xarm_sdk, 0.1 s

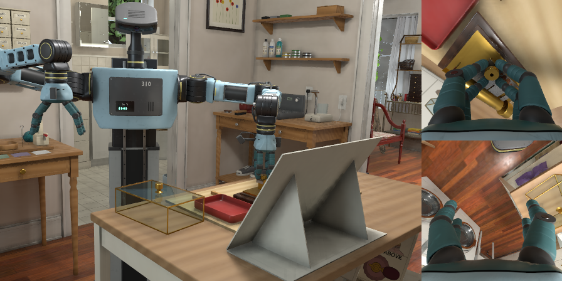R 447 -235 241, 0 0 -100, 7 100 0, 112, tips 19 -66 131, 19 66 131, -19 66 131, -19 -66 131. L 474 388 99, 0 0 -100, -98 20 0, 10, tips 19 13 131, 19 -13 131, -19 -13 131, -19 14 131. Base. Camera 1703 -63 435, -96 21 -18, 21 98 3
right.set_servo_cartesian([447.0, -234.9, 240.6, 180.0, -0.1, 176.0])
right.set_gripper_position(850)
right.move_thumb(18.6, -65.9, 131.2)
right.move_index(18.6, 65.7, 131.2)
right.move_middle(-18.6, 65.7, 131.2)
right.move_ring(-18.6, -65.7, 131.2)
left.set_servo_cartesian([474.3, 387.6, 99.1, 179.8, 0.0, -101.5])
left.set_gripper_position(79)
left.move_thumb(18.7, 13.1, 130.8)
left.move_index(18.6, -13.4, 131.2)
left.move_middle(-18.6, -13.5, 131.0)
left.move_ring(-18.6, 14.3, 130.7)
base.move(0.0, 0.0, 0.0)

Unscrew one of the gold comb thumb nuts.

right.set_servo_cartesian([447.1, -235.0, 240.6, 180.0, -0.1, 176.0])
left.set_servo_cartesian([475.3, 388.0, 99.4, 179.8, 0.0, -101.4])
left.set_gripper_position(21)
left.move_thumb(18.7, 9.2, 130.8)
left.move_index(18.6, -8.5, 131.2)
left.move_middle(-18.6, -8.6, 131.0)
left.move_ring(-18.6, 10.4, 130.7)
